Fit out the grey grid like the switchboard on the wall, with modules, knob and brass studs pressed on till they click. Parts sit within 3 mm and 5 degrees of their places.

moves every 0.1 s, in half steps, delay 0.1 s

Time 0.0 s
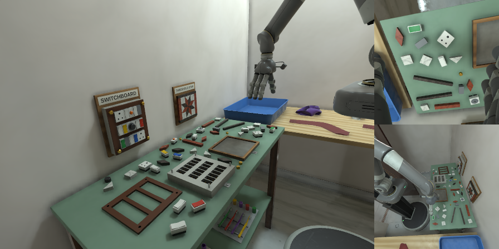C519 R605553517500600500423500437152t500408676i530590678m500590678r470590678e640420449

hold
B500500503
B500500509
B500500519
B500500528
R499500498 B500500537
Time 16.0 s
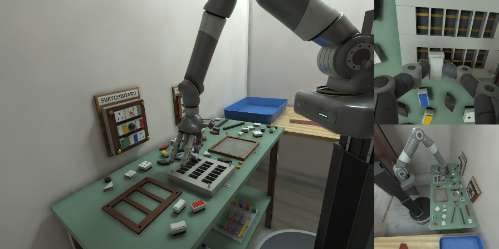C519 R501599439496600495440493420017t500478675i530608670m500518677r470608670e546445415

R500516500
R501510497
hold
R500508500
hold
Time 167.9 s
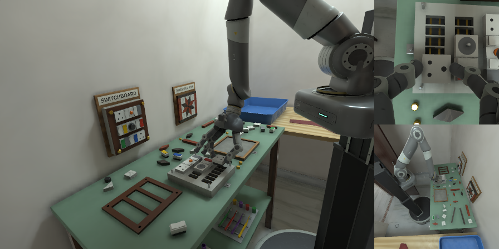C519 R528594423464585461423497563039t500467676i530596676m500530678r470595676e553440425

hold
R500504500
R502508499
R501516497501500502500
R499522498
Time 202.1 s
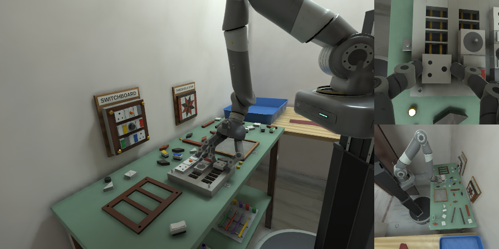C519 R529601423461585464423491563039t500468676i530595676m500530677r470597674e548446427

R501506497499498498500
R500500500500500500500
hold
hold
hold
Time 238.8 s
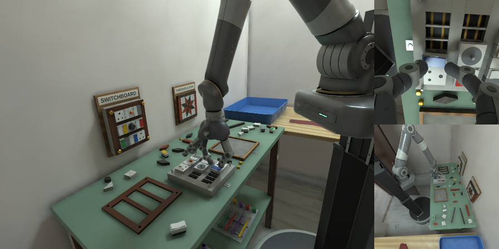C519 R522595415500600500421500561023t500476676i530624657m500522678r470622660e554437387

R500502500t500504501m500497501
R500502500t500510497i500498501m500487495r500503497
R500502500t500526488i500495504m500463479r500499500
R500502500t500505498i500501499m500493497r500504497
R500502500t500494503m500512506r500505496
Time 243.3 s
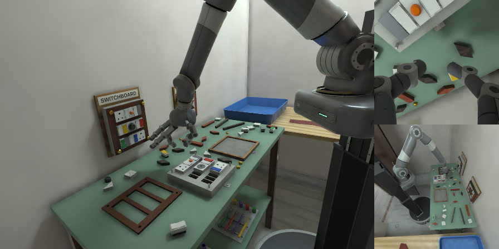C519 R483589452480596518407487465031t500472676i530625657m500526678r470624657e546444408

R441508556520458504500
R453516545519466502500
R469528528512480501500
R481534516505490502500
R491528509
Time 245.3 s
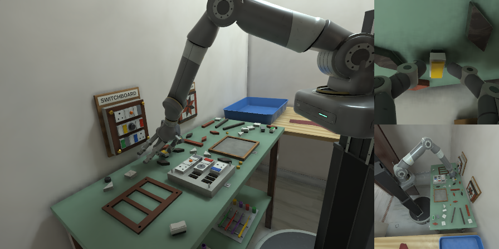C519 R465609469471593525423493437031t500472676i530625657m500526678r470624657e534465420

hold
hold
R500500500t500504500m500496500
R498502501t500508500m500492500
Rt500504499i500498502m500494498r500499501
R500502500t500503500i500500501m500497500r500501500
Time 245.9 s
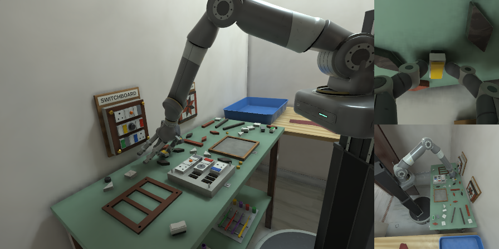C519 R465609469471593525423493437021t500477676i530625657m500521678r470624657e534465420

R500502500t500502500m500499500
Rt500505499i500498501m500494499r500498501
R502496499t500509497i500495504m500486495r500495505
R505486496t500512495i500492506m500481492r500492507
R507470492i500493506m500482493r500492506
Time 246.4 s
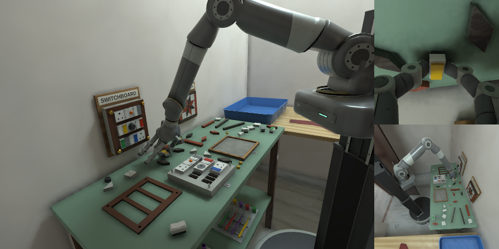C519 R466608469471592525423493436017t500479675i530616665m500519677r470619662e534464420

R513458491t500512496i500495504r500491506
R526452485i500497502r500493505
R543456479i500497502r500492505
R557474472m500482493r500492505
R567494469i500497502r500493504
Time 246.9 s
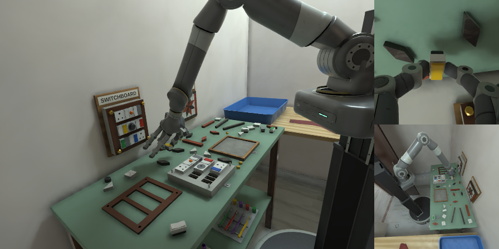C519 R475597464471592525423493436017t500479675i530609669m500519677r470607671e541451416

R557510474r500494503
R539518483r500495503
R520522490r500495503
R505518497r500495502
R501510502r500498501
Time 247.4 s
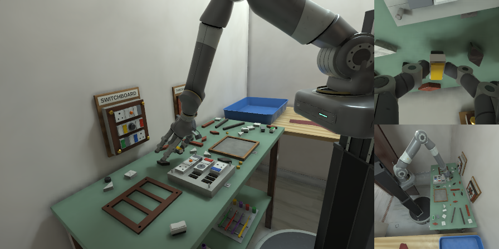C519 R484602460471592525423493436017t500479675i530607671m500519677r470599675e542450415

R501502502
Rr500498501
hold
Rr500498500
R500502500
R500504500500498500500r500499500
R500510500
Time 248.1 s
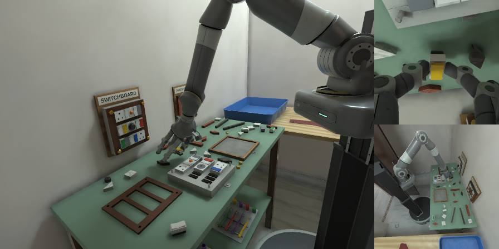C519 R484602460471592525423493436017t500479675i530607671m500519677r470595676e542451416

R500516500
R500520500
R500522500
R500520500498498501500
R500518500
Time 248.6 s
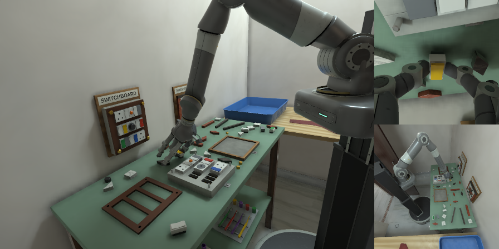C519 R484607460471593525424493436017t500479675i530607671m500519677r470595676e539455418

R501512502500500500500
R500506500
R499502498
hold
hold
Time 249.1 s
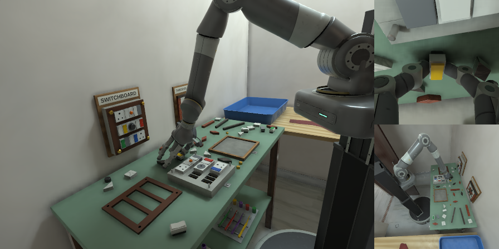C519 R484610460471593524424493435017t500479675i530607671m500519677r470595676e539456418

Rt500506498m500491497
Rt500499500m500499500
Rt500498500m500501500
Rt500497500m500502500
Rt500496500m500503500
Rm500504500
Rt500497500i500501499r500502499
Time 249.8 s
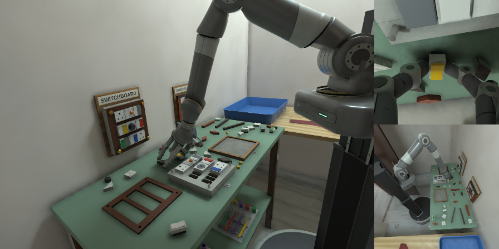C519 R484610460471593524424493435024t500475675i530607671m500522678r470595676e539456418

Rt500498500i500509493r500515492
Rt500498500i500513490m500502500r500517491
Ri500512491r500517490
Ri500510492r500515489
Ri500507494r500513490
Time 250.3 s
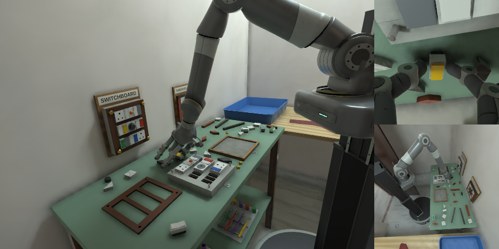C519 R484610460471593524424493435030t500473676i530618662m500526678r470612667e539456418

Rr500510492
hold
Rr500503498
R502496499
R502488499
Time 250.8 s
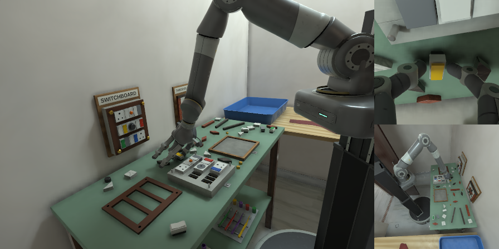C519 R484610460471593524424493435030t500472676i530624657m500526678r470625657e539456418

R502474499
R504460498
R506444495
R506430495
R506428495
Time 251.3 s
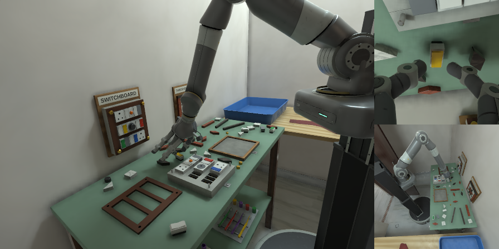C519 R485599459471592524424493435030t500472676i530624657m500526678r470625657e545446415

R506438495
R503454496
R501472497
R502486499
hold
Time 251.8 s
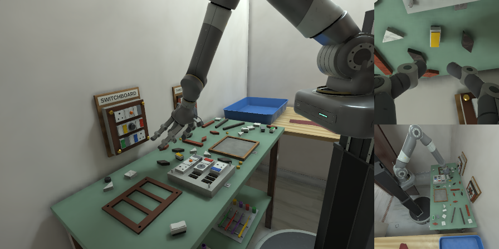C519 R487586458471593524424493435030t500472676i530624657m500526678r470625657e552438412

hold
hold
R500496500
R500490500
R500488500e504496489
R500492500
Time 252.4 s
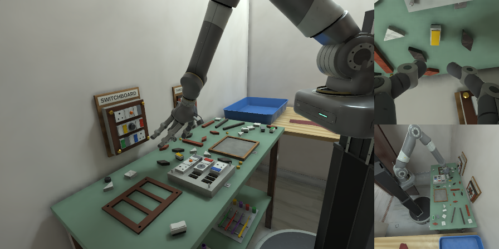C519 R487584458471593524424493435030t500472676i530624657m500526678r470625657e553437411

R499496498
hold
hold
R506496499
R513492496
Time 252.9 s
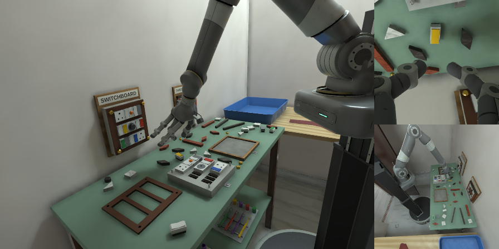C519 R487583458471593524424493435030t500472676i530624657m500526678r470625657e553437410

R524486490
R538480486
R551472482
R563464478
R574458475
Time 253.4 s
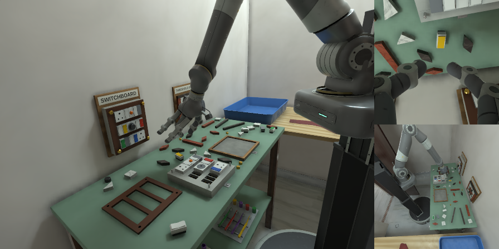C519 R499576454470592524424493435030t500472676i530624657m500526678r470625657e563428407

R582456471
R578458473
R568462475
R553470481
R542478486
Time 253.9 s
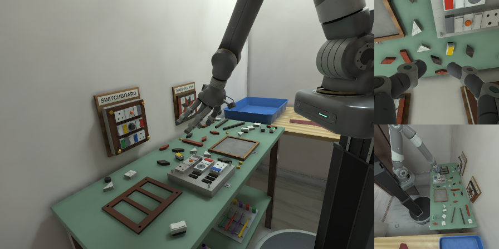C519 R518565446470592524424492435030t500472676i530624657m500526678r470625657e583417401

R527486491
R515492495
R506498499
R502500499
hold
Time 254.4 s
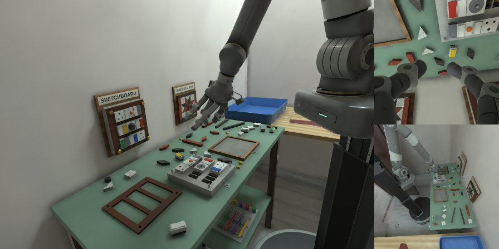C519 R523563445471593524424493435030t500472676i530624657m500526678r470625657e587416399

hold
hold
R501500502497506499500
R499502503493514499500
R499502503491522500500
R498502505488532499500
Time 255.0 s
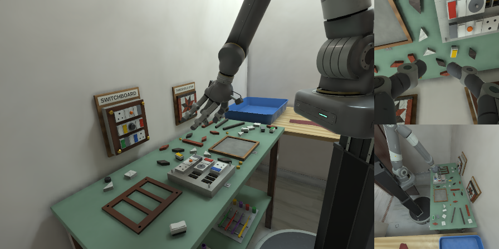C519 R523563445473593523419491441030t500472676i530624657m500526678r470625657e586416399

R499502503484540499500e488504512
R499504503481546498500
R500502504481552498500e486504516
R498502501480556496500
R499500503480558496500e486506518
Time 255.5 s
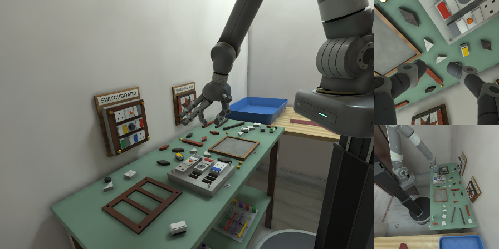C519 R523564446483597517402486483030t500472676i530624657m500526678r470625657e582417402

R498500501480558496500e489506523
R498498501482558495500e488506521
R497496499484554495500
R499496498486550494500e488506517
R499496498488544493500
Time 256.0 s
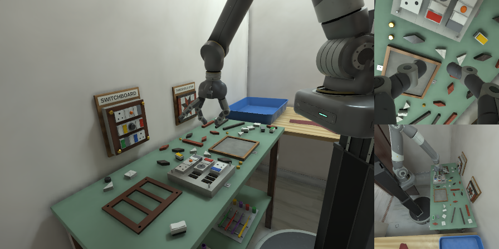C519 R522564446495600507408493539030t500472676i530624657m500526678r470625657e579419407

R498496501490536494500e494504514
R499498498494528496500
R501498497495518498500
R499498498497508499500
hold
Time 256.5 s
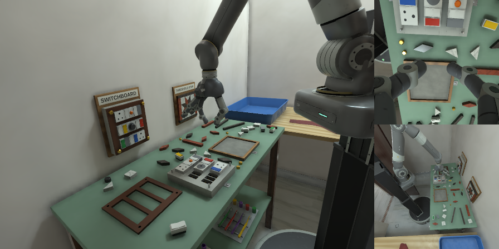C519 R522563445500600500422500563030t500472676i530624657m500526678r470625657e577420409

hold
hold
R500492500t500492500m500508500
R498484501t500489500m500511500
R488474503500502500500
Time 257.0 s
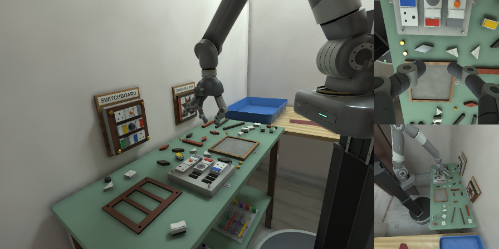C519 R522561445500600500422500563041t500467676i530624657m500531678r470625657e578419408

R474468511500504500500m500505500
R448474521501508502500
R423486529501512502500
R404496536503516501500
R395506540503518501500
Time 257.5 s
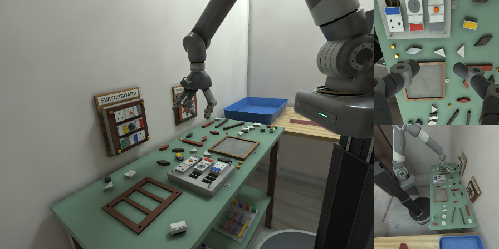C519 R505556452499600501429499570051t500462676i530624657m500536678r470625657e570424409

R400532538502516504500
R414560533502514504500
R438586524502510504500
R462604514502506504500
R483604506
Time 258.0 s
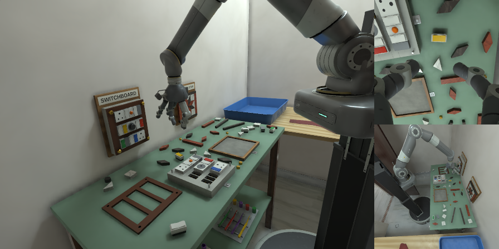C519 R485574459499600502437498578052t500461676i530624657m500536678r470625657e548442414

R495592503
R502576499
R502560499
R503538501
R500522500
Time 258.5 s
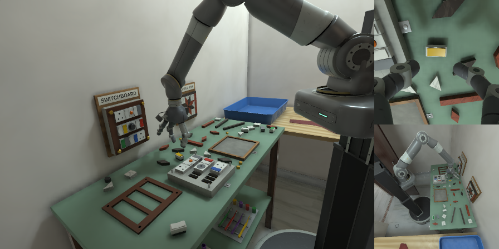C519 R484593460498600503437497578052t500461676i530624657m500536678r470625657e541452417

R502510499
hold
hold
hold
R500506500
R498514501
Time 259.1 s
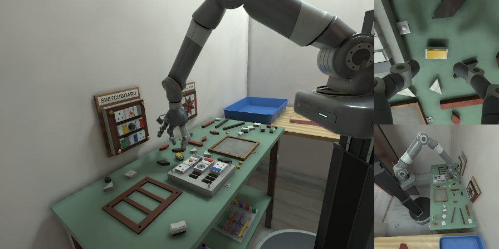C519 R484594460498600503437496578052t500461676i530624657m500536678r470625657e540453418

R498528501500498500500
R499540498
R499544498501498502500
R498542501
R499532503
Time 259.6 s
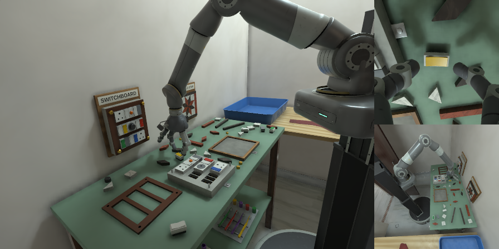C519 R484604460497600503436496577052t500461676i530624657m500536678r470625657e537460420

R501520502500500500500
hold
hold
hold
hold
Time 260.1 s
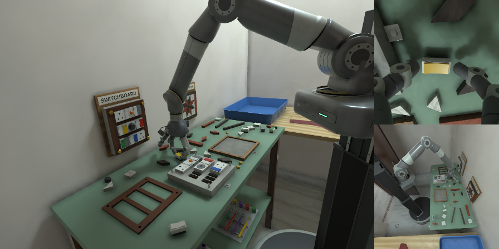C519 R484607460497600503436496577052t500461676i530624657m500536678r470625657e536462421

R500502500t500508500m500495500
R500504500t500510500
R500504500t500505500
Rt500501500m500495500
R502502499t500503499i500499501m500493498r500499501
Rt500508498i500494505m500486496r500496504
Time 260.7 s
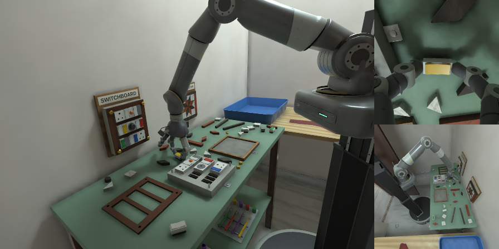C519 R484608460497600503436496577042t500467676i530624657m500532678r470624657e536462421

R500496500t500513496i500493506m500481494r500492507
R500486500i500492506r500491507
R501470497t500513497i500492506m500482495r500492506
R501452497i500492506r500492506
R503434496i500492505r500492505
